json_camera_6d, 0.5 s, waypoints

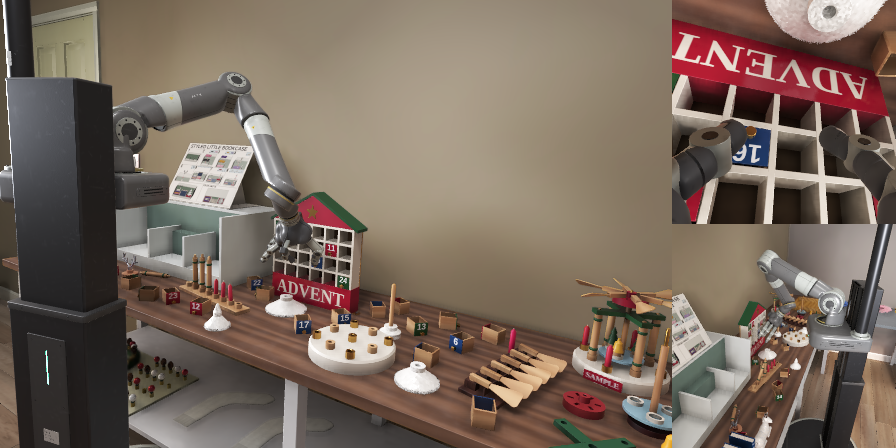R -111 115 1400, 15 72 67, -95 -9 30, 58, tips 0 -42 176, 30 124 157, 0 39 178, -30 124 157. Base. Camera 517, 5 -99 -16
{"arm": {"position": [-0.111, 0.115, 1.400], "rotation": [-0.279, 0.684, -0.674, -0.949, -0.090, 0.301], "gripper": 0.058, "thumb": [0.000, -0.042, 0.176], "index": [0.030, 0.124, 0.157], "middle": [0.000, 0.039, 0.178], "ring": [-0.030, 0.124, 0.157]}, "base": [0.000, 0.000, 0.000]}

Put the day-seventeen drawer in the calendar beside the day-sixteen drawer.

{"arm": {"position": [-0.083, 0.175, 1.221], "rotation": [0.134, 0.706, -0.695, -0.978, -0.018, -0.207], "gripper": 0.060, "thumb": [0.000, -0.044, 0.176], "index": [0.030, 0.124, 0.158], "middle": [0.000, 0.040, 0.178], "ring": [-0.030, 0.124, 0.157]}, "base": [0.000, 0.000, 0.000]}
